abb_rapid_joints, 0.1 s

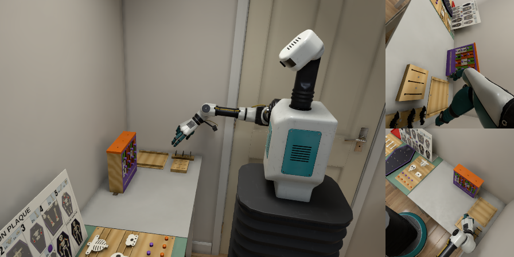R joints 1 67 92 95 -50 -82, 477 -507 153, 48 -20 -86, 44 90 4, 96, tips 15 -12 123, 23 106 124, 7 106 125, -10 40 66, -22 39 60. Torso joints 395. Base. Camera 192 888 831, 15 -91 -39, -98 -18 5
MoveAbsJ [1.5,67.4,91.7,95.3,-50.3,-82.5], vmax, fine, tool0;
g_MoveTo 96.0;
Set_thumb [14.9,-12.3,122.9];
Set_index [23.2,105.9,124.2];
Set_middle [6.5,106.0,124.9];
Set_ring [-9.8,40.1,65.9];
Set_little [-21.7,38.7,59.9];
Set_torso [395.2];
Set_base [0.0,0.0,0.0];

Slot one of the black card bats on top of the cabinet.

MoveAbsJ [1.5,67.2,92.1,94.7,-50.3,-81.9], vmax, fine, tool0;
Set_thumb [15.0,-12.5,123.5];
Set_index [23.1,106.0,124.5];
Set_middle [6.6,106.2,124.9];
Set_little [-21.3,38.5,59.3];
Set_base [-0.2,-2.1,-1.4];
